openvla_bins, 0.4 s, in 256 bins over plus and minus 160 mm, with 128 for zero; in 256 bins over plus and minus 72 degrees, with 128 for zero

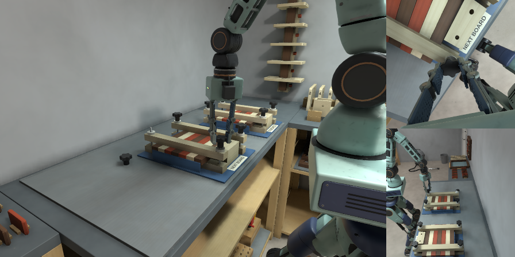R 87 25 750, -2 94 33, 98 -5 21, 35. Base. Camera 401, 0 -95 -32

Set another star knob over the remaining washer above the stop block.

128 128 128 126 203 153 0 128 128 128
